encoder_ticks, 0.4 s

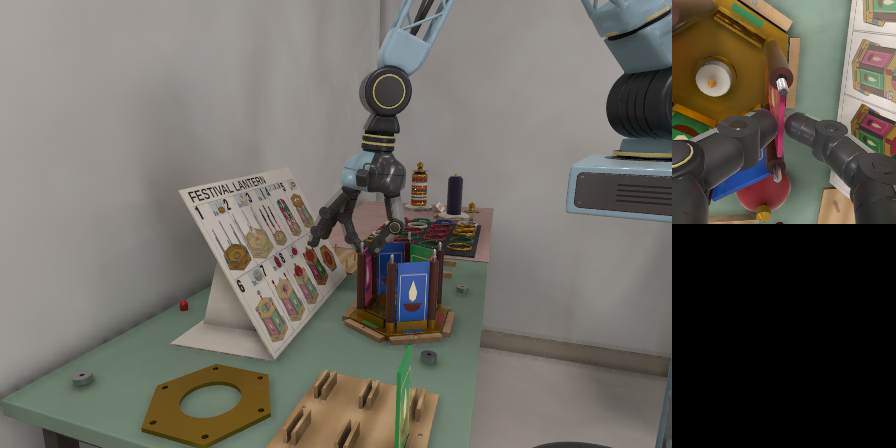R joints -44 30 -6 125 0 20 25, 493 334 144, 10 2 -99, 97 24 11, 4, tips 0 -17 176, 30 95 176, 0 11 178, -30 97 176. Torso joints 567. Camera 88 1027 357, 55 -81 -21, -82 -57 0
1549,2388,1984,3472,2045,2272,2338,4,0,-17,176,30,95,176,0,11,178,-30,97,176,567

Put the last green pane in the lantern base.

1443,2350,1967,3423,2038,2365,2432,27,0,-27,176,30,121,160,0,24,178,-30,122,159,566
